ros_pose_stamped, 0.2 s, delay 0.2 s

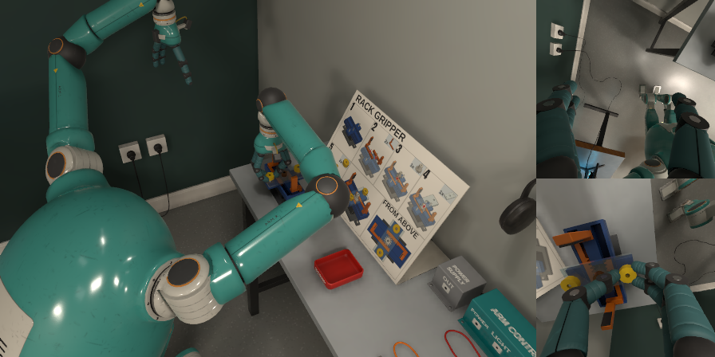R 524 -14 88, 0 1 -100, -87 49 1, 13, tips 0 -15 145, 12 16 147, -12 15 146. L 492 360 270, 0 0 -100, 0 -100 0, 126, tips 0 75 145, 12 -74 147, -12 -74 147. Base. Camera -137 -699 946, 51 53 -68, 72 -69 0
right_pose: {position: {x: 0.5240, y: -0.0137, z: 0.0877}, orientation: {x: 0.507, y: -0.862, z: -0.004, w: 0.000}}
right_gripper: {position: 0.0134}
right_thumb: {thumb_x: 0.0000, thumb_y: -0.0152, thumb_z: 0.1454}
right_index: {index_x: 0.0115, index_y: 0.0157, index_z: 0.1469}
right_middle: {middle_x: -0.0115, middle_y: 0.0150, middle_z: 0.1462}
left_pose: {position: {x: 0.4917, y: 0.3601, z: 0.2696}, orientation: {x: 1.000, y: 0.000, z: 0.001, w: 0.001}}
left_gripper: {position: 0.1261}
left_thumb: {thumb_x: 0.0000, thumb_y: 0.0751, thumb_z: 0.1454}
left_index: {index_x: 0.0115, index_y: -0.0741, index_z: 0.1465}
left_middle: {middle_x: -0.0115, middle_y: -0.0741, middle_z: 0.1465}
base: {forward: 0.0000, left: 0.0000, turn_left: 0.000}

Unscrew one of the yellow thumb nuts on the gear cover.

right_pose: {position: {x: 0.5225, y: -0.0139, z: 0.0889}, orientation: {x: 0.829, y: -0.559, z: -0.004, w: 0.002}}
right_gripper: {position: 0.0000}
right_thumb: {thumb_x: 0.0000, thumb_y: 0.0006, thumb_z: 0.1386}
right_index: {index_x: 0.0115, index_y: 0.0018, index_z: 0.1418}
right_middle: {middle_x: -0.0115, middle_y: 0.0037, middle_z: 0.1417}
left_pose: {position: {x: 0.4910, y: 0.3597, z: 0.2704}, orientation: {x: 1.000, y: 0.000, z: 0.001, w: 0.001}}
base: {forward: -0.0003, left: -0.0002, turn_left: 0.000}
